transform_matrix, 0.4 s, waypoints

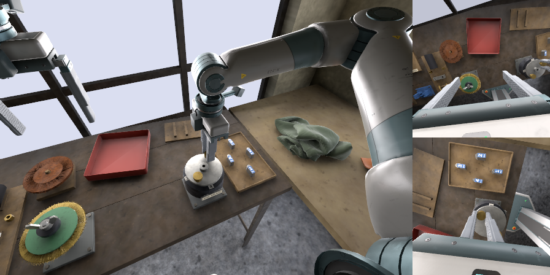R 480 -136 942, 0 1 -100, -99 -10 0, 26. L 519 200 1123, 0 0 -100, 0 -100 0, 128. Base. Camera 133 -22 1387, 67 -21 -72, -29 -96 0
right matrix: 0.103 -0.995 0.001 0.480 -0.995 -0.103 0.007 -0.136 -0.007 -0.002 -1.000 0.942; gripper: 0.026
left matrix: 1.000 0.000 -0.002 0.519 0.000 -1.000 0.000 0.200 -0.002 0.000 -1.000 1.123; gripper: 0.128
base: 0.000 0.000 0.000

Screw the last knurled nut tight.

right matrix: -0.868 -0.497 -0.003 0.480 -0.497 0.868 -0.003 -0.138 0.004 -0.001 -1.000 0.942; gripper: 0.000
left matrix: 1.000 0.000 -0.001 0.519 0.000 -1.000 0.002 0.199 -0.001 -0.002 -1.000 1.123
